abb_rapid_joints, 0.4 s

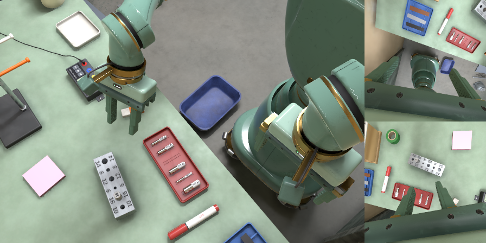R joints 82 34 -51 87 102 -115 64, 633 -203 201, 37 16 -91, 28 -96 -5, 44. L joints 119 22 -83 80 157 -135 113, 518 101 322, 0 0 -100, 0 -100 0, 110. Torso joints 280. Camera 758 106 837, -31 -32 -90, -72 69 0
T_ROB_R: MoveAbsJ [81.7,33.7,-51.0,86.9,101.6,-115.5,64.0], vmax, fine, tool0;
T_ROB_R: g_MoveTo 44.0;
T_ROB_L: MoveAbsJ [119.2,21.5,-83.0,80.2,156.6,-135.4,112.8], vmax, fine, tool0;
T_ROB_L: g_MoveTo 110.0;
Set_torso [279.8];

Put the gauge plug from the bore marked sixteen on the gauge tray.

T_ROB_R: MoveAbsJ [70.1,27.6,-45.0,80.5,77.4,-89.3,37.6], vmax, fine, tool0;
T_ROB_L: MoveAbsJ [119.3,21.5,-83.1,80.2,156.8,-135.5,112.8], vmax, fine, tool0;
Set_torso [278.4];
